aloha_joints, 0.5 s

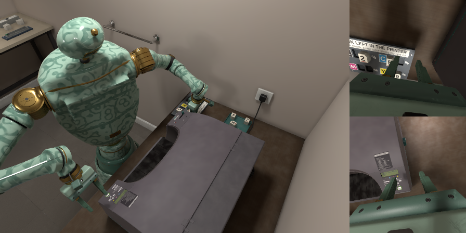R joints 68 58 -61 134 -153 98 19, 460 -195 270, 49 19 -85, 36 -93 0, 60. L joints -37 45 33 125 98 -122 67, 204 462 83, -11 -4 -99, 33 -94 0, 44. Torso joints 325. Base. Camera 877 -134 1041, -56 38 -74, 58 81 -2
[-0.638, 0.778, 0.572, 2.182, 1.717, -2.133, 1.162, 0.40, 1.195, 1.007, -1.064, 2.331, -2.663, 1.718, 0.327, 0.54, 0.325, 0.000, 0.000, 0.000]

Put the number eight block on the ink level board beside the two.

[0.130, 1.039, -0.073, 1.649, 1.935, -2.227, 1.199, 0.40, 1.197, 1.006, -1.063, 2.331, -2.662, 1.720, 0.326, 0.54, 0.325, 0.000, 0.000, 0.000]
